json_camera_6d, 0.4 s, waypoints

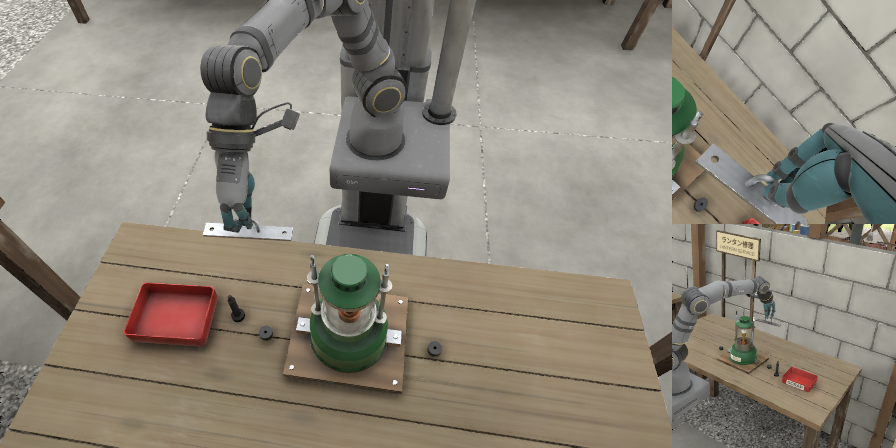R -138 -5 676, 2 59 80, -15 80 -59, 0, tips 13 32 105, 19 43 106, 3 45 105. Base. Camera 868, -2 -60 -80
{"arm": {"position": [-0.138, -0.005, 0.676], "rotation": [0.988, 0.113, -0.108, -0.155, 0.796, -0.585], "gripper": 0.000, "thumb": [0.013, 0.032, 0.105], "index": [0.019, 0.043, 0.106], "middle": [0.003, 0.045, 0.105]}, "base": [0.000, 0.000, 0.000]}

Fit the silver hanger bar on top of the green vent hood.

{"arm": {"position": [-0.008, 0.017, 0.632], "rotation": [0.989, 0.103, -0.108, -0.147, 0.797, -0.586], "gripper": 0.000, "thumb": [0.014, 0.040, 0.102], "index": [0.018, 0.037, 0.104], "middle": [0.003, 0.043, 0.104]}, "base": [0.000, 0.000, 0.000]}
